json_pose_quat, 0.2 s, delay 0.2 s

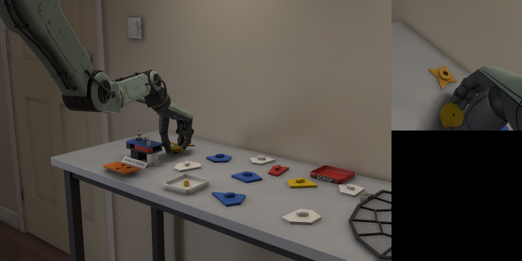R 768 266 29, 4 0 -100, 100 0 4, 43, tips 18 24 149, 31 86 150, 8 86 150, -13 51 67. Camera -401 -961 499, 70 68 -24, 69 -72 -1
{"arm": {"position": [0.768, 0.266, 0.029], "rotation": [0.014, 0.707, 0.707, 0.011], "gripper": 0.043, "thumb": [0.018, 0.024, 0.149], "index": [0.031, 0.086, 0.150], "middle": [0.008, 0.086, 0.150], "ring": [-0.013, 0.051, 0.067]}}

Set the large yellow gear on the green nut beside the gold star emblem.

{"arm": {"position": [0.768, 0.266, 0.032], "gripper": 0.051, "thumb": [0.019, 0.019, 0.149], "index": [0.031, 0.092, 0.150], "middle": [0.008, 0.091, 0.150], "ring": [-0.013, 0.051, 0.069]}}
